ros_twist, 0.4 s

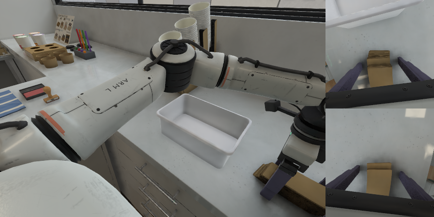R 511 -92 14, 0 0 -100, -100 2 0, 127. L 514 8 12, -1 0 -100, 100 -2 -1, 116. Base. Head 45 36. Camera 131 62 413, 57 57 -58, 71 -71 0

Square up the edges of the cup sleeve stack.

right_twist: {linear: {x: 0.000, y: 0.001, z: 0.000}, angular: {x: 0.00, y: 0.00, z: 0.00}}
right_gripper: {position: 0.096}
left_twist: {linear: {x: 0.000, y: 0.000, z: 0.000}, angular: {x: 0.00, y: 0.00, z: 0.00}}
left_gripper: {position: 0.096}
cmd_vel: {linear: {x: 0.000, y: 0.000}, angular: {z: 0.000}}
head: {pan: 0.00, tilt: 0.00}
